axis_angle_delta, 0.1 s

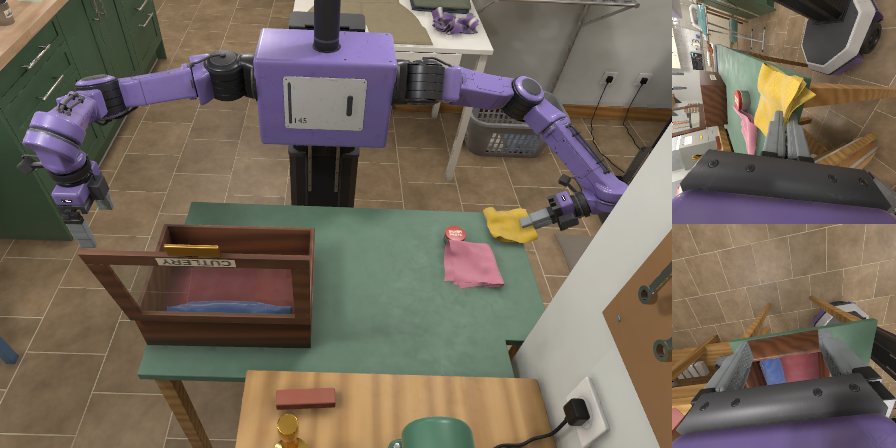R 493 -446 224, 0 0 -100, -100 -1 0, 92. L 267 551 19, 1 -84 -55, 0 55 -84, 6. Base. Camera 1131 8 931, -68 2 -73, -1 100 4

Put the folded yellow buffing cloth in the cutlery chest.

left position: 0.0 0.0 0.2; rotation: 0.98 0.22 -0.01 0.4; gripper: 0.7
base: 0.0 0.0 0.0
